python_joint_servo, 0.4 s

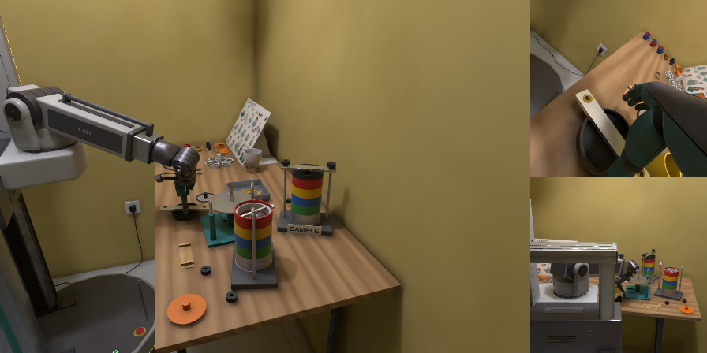R joints 42 74 36 30 -96 -127, 418 -219 828, 0 0 -100, 13 99 0, 93, tips 15 -19 117, 21 112 113, 4 114 118, -13 114 114, -28 109 93. Torso joints 672. Base. Camera 204 -1240 1376, 43 80 -40, 88 -47 0
arm.servo_j([0.728, 1.289, 0.036, 0.518, -1.673, -2.216])
arm.gripper.move(0.093)
arm.move_thumb(0.015, -0.019, 0.117)
arm.move_index(0.021, 0.112, 0.113)
arm.move_middle(0.004, 0.114, 0.118)
arm.move_ring(-0.013, 0.114, 0.114)
arm.move_little(-0.028, 0.109, 0.093)
torso.move(0.672)
base.move(0.000, 0.000, 0.000)

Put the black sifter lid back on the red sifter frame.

arm.servo_j([0.728, 1.276, 0.038, 0.519, -1.658, -2.225])
arm.move_thumb(0.015, -0.020, 0.116)
arm.move_index(0.021, 0.112, 0.114)
arm.move_ring(-0.012, 0.114, 0.114)
arm.move_little(-0.028, 0.110, 0.093)
